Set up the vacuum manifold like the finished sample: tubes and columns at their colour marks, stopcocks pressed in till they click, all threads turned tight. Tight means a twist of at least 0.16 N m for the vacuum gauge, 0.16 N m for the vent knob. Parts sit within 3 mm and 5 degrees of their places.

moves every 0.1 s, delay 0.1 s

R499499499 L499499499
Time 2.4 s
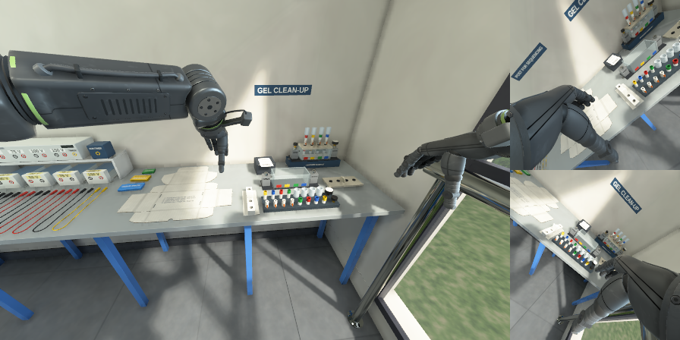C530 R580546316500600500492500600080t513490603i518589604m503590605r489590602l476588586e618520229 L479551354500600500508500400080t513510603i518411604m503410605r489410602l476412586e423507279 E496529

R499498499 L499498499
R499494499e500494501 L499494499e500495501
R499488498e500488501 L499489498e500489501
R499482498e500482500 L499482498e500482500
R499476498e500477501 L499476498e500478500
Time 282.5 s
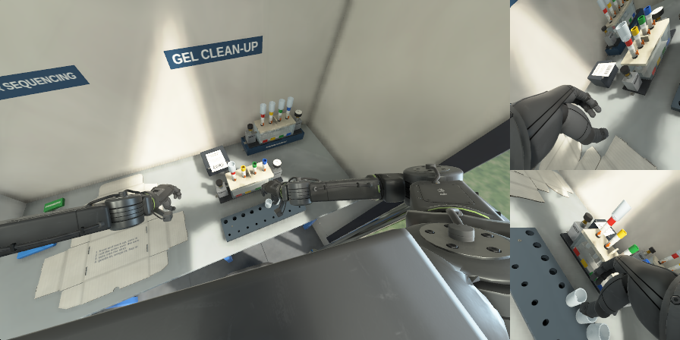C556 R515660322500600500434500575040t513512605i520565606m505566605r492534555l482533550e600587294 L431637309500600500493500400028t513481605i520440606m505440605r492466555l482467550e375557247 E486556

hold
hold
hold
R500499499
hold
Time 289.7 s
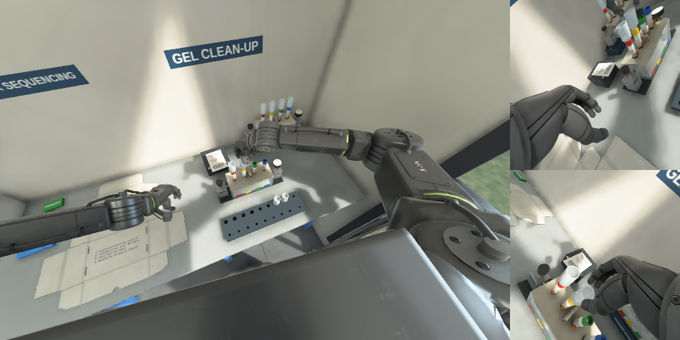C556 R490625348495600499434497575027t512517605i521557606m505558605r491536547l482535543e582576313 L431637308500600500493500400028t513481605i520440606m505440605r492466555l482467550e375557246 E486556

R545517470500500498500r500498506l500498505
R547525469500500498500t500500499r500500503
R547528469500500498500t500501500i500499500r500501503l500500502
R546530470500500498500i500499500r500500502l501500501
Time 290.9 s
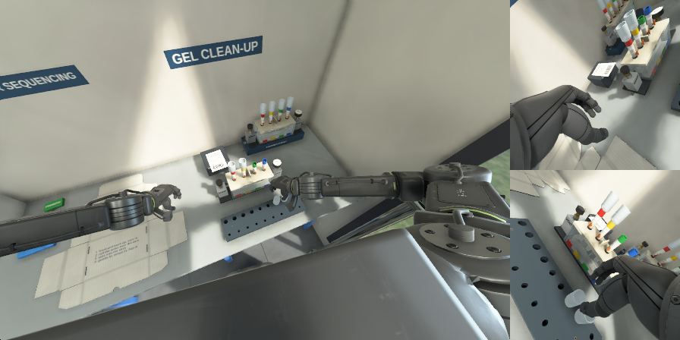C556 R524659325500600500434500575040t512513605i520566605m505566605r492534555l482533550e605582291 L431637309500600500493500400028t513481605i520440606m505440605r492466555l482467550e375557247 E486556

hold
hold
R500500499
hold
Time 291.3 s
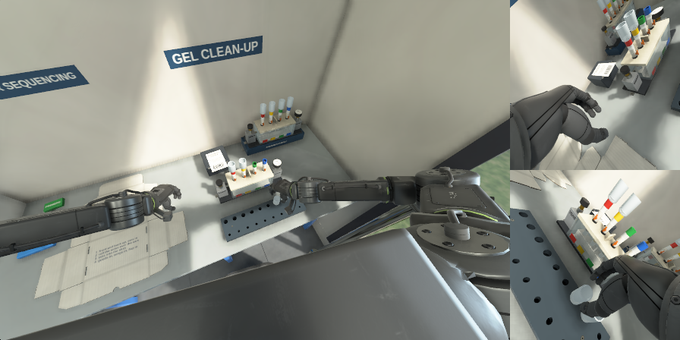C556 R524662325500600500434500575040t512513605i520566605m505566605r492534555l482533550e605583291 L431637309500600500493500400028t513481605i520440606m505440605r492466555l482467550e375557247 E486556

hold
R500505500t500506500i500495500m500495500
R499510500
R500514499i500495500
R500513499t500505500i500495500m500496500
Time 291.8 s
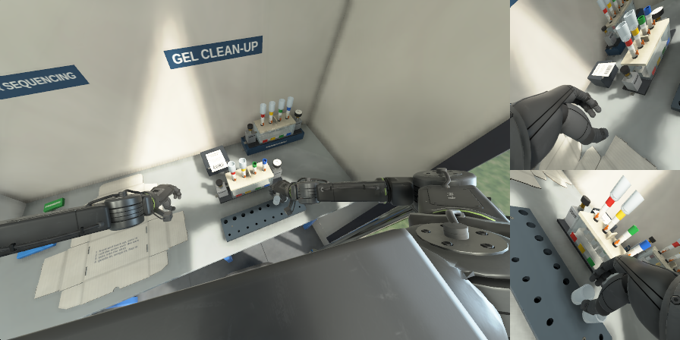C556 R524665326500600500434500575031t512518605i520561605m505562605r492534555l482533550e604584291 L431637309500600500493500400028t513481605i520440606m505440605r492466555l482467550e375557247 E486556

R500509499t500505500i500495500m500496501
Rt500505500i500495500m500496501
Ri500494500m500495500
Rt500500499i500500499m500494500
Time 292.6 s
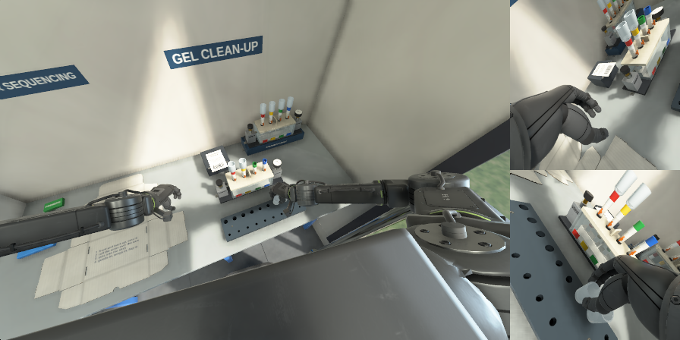C556 R524668326500600500434500575022t512521605i520556605m505556606r492534555l482533549e603586290 L431637309500600500493500400028t513481605i520440606m505440605r492466555l482467550e375557247 E486556

R500487499t501508498i499496499l501500498
R500473500r500500498l500500498
R499458502m500496498r500500498e509478506
R496448504e508474509
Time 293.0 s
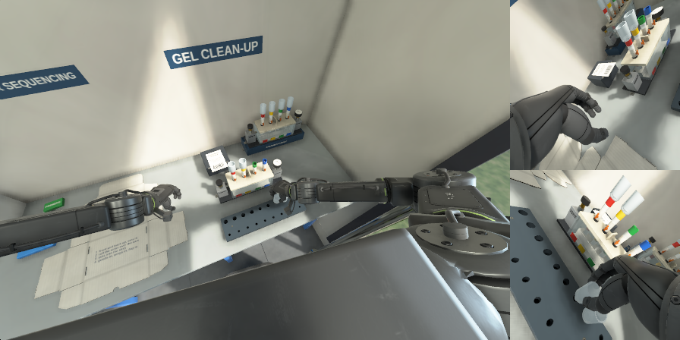C556 R524660326500600500434500575021t513522605i520556606m505556606r492534551l482533546e605583291 L431637309500600500493500400028t513481605i520440606m505440605r492466555l482467550e375557247 E486556

R489445511t501509498i499495499r500501498l500501499
R482448519t501510498
R474454528t501511498i499494499m500496499r500501498l501501498
R470460534r500501498l500501498
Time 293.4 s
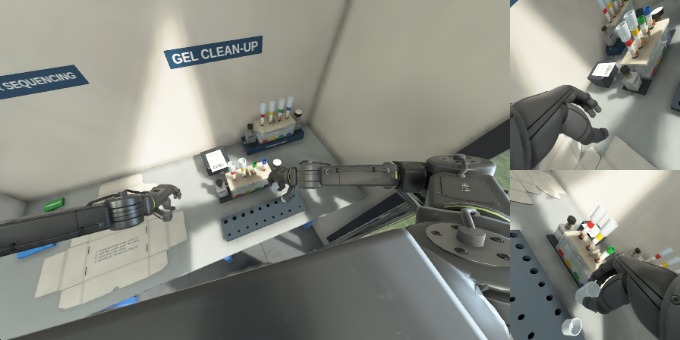C556 R518642332500600500434500575021t513522605i520556606m505556605r492535550l482534545e604576297 L431637309500600500493500400028t513481605i520440606m505440605r492466555l482467550e375557247 E486556

R467463538
R466465538i499494498m500495498r500501498
R467468536
R470471532
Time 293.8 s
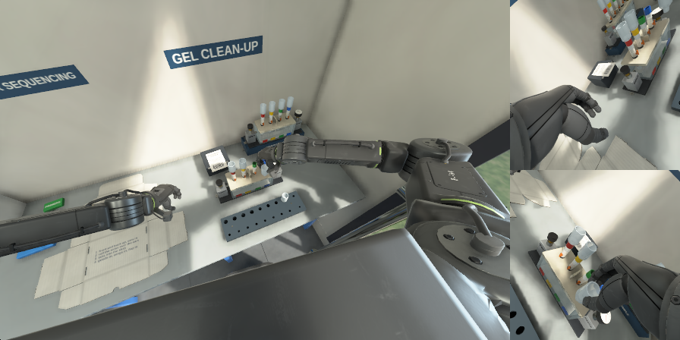C556 R507630345500600500434500575021t512522605i520556606m505556605r492536547l482534543e594574306 L431637309500600500493500400028t513481605i520440606m505440605r492466555l482467550e375557246 E486556

R477478526e475492520
R483485519
R491496511
R496503505
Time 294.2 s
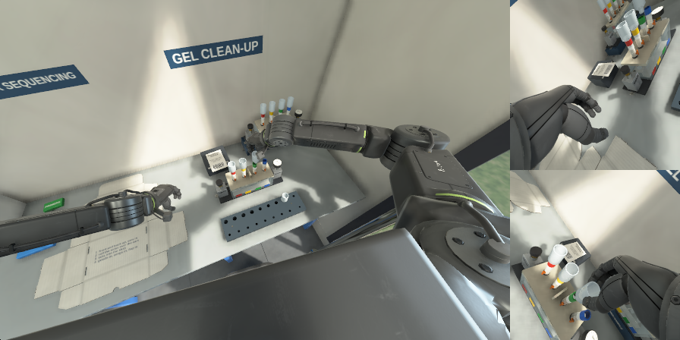C556 R501624352500600500434500575021t512522605i520556605m505556605r492536547l482534543e589572311 L431637308500600500493500400028t513481605i520440606m505440605r492466555l482467550e375557246 E486556

R500505501
R500503499501500500500
hold
hold
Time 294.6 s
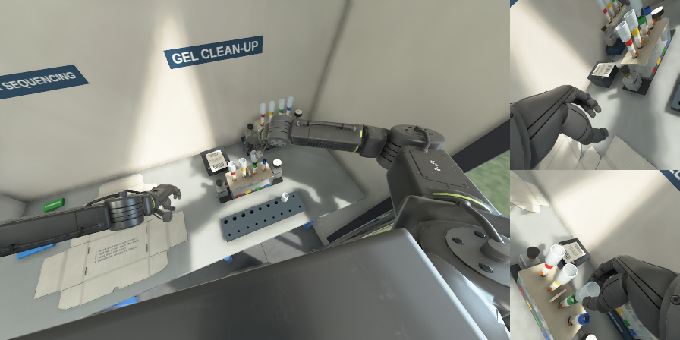C556 R500626353500600500434500575021t512522605i520556605m505556605r492536547l482534543e587573312 L431637308500600500493500400028t513481605i520440606m505440605r492466555l482467550e375557246 E486556

hold
R501500499500500501500
R502501498499500502500
R504502498498500503500
R503504498498500503500
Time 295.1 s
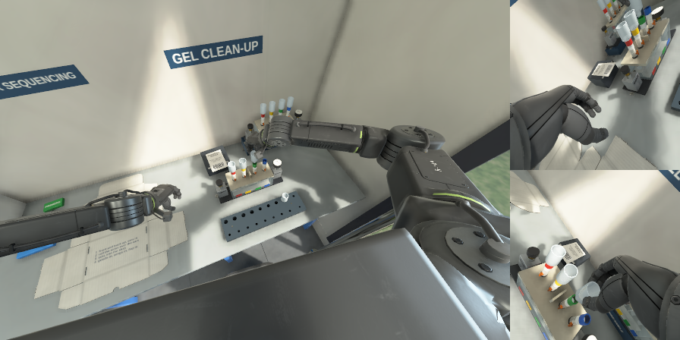C556 R500626353499600500434499575021t512522605i520556605m505556605r492536547l482534543e588573311 L431637308500600500493500400028t513481605i520440606m505440605r492466555l482467550e375557246 E486556

R502505499
R501506499
R501507499
R500507499
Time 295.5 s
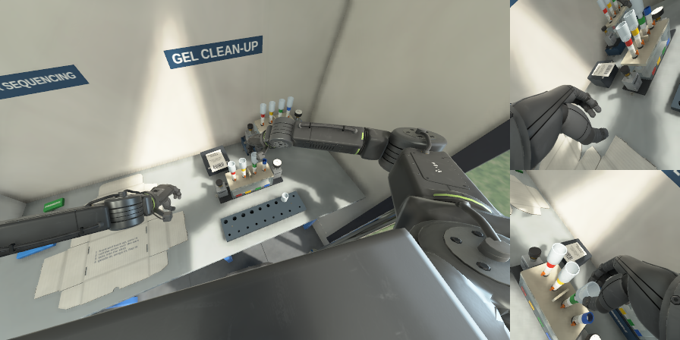C556 R500628353497600498434499575021t512522605i520556605m505556605r492536547l482534543e588574311 L431637308500600500493500400028t513481605i520440606m505440605r492466555l482467550e375557246 E486556

R500507499
R501506499
R501506499
R501505499
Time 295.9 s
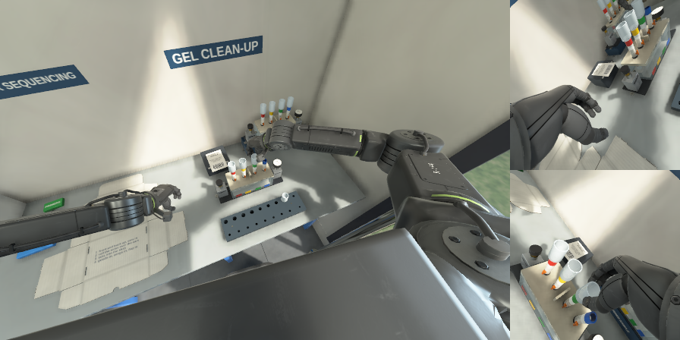C556 R500631353497600498434499575021t512522605i520556605m505556605r492536547l482534543e588575311 L431637308500600500493500400028t513481605i520440606m505440605r492466555l482467550e375557246 E486556

hold
R501499499
hold
hold
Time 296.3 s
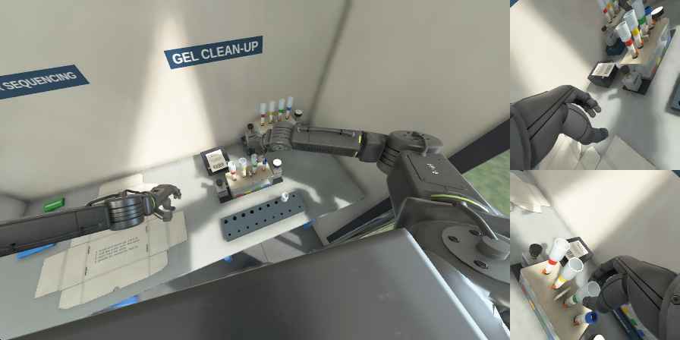C556 R501631353497600499434499575021t512522605i520555605m505556605r492536547l482534543e588575311 L431637309500600500493500400028t513481605i520440606m505440605r492466555l482467550e375557247 E486556

R500500499
hold
Rm500497499l500501499
hold
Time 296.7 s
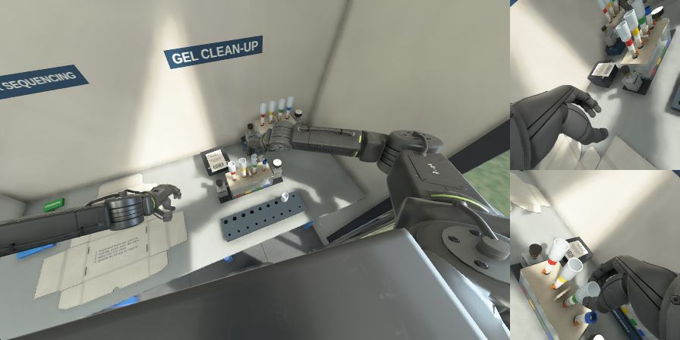C556 R500631353497600498434499575021t512522605i520555605m505556605r492536547l482534543e588575310 L431637308500600500493500400028t513481605i520440606m505440605r492466555l482467550e375557246 E486556

Rt501508498i499496499
R501499499t500502500i500499500m500499500l500499501
Rt500499500i500501500m500501500l500499501
Rt500499500i500501500
R501496499t500498500i500502500m500502500
R501483498t500498500i500503500m500503500
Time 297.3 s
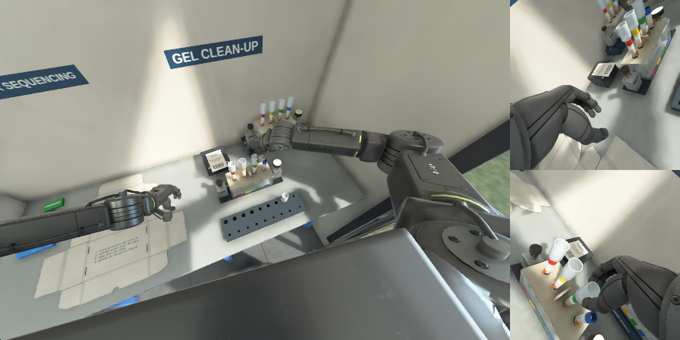C556 R501631353497600498434499575024t512520605i520557605m505557605r492536547l481534543e588575310 L431637308500600500493500400028t513481605i520440606m505440605r492466555l482467550e375557246 E486556

R506472495t500494500i500506500m500506500r500500501l501500501
R520478485t500493500i500507500m500507500r500499504l500500502
R535495473500500499500r500499503l500499503
R546513465r500498505
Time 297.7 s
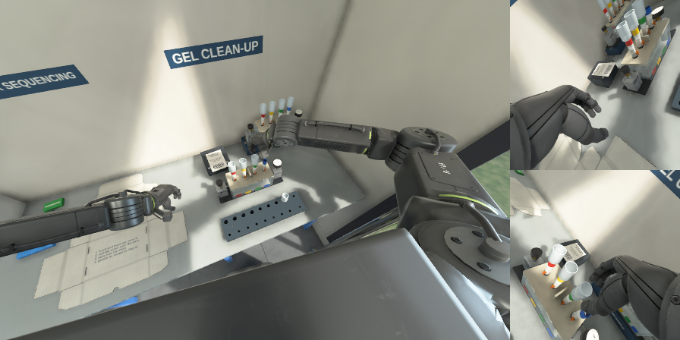C556 R506624349497600499434499575038t512514605i520564606m505565605r492535550l481534545e595572307 L431637308500600500493500400028t513481605i520440606m505440605r492466555l482467550e375557246 E486556

R550525462500500499500r500500503l501498503
R551531462500500498500r500500503l501499503
R548535464r500500502l501500503
R543541468501500498500
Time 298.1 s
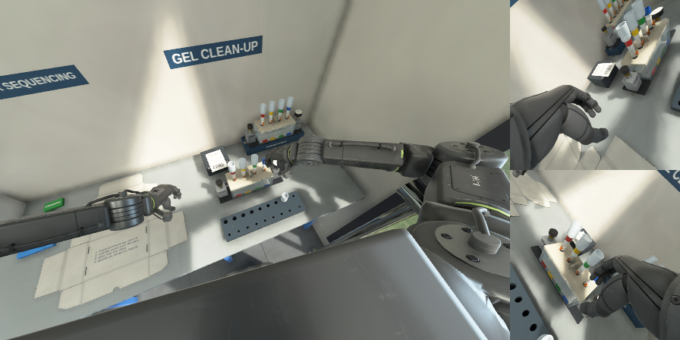C556 R523634337498600499434499575040t512512605i520565606m505566605r492534554l482533549e608571295 L431637309500600500493500400028t513481605i520440606m505440605r492466555l482467550e375557247 E486556

R536549472r500500501
R525555480r500500501
R514556488e495518496
R506549494
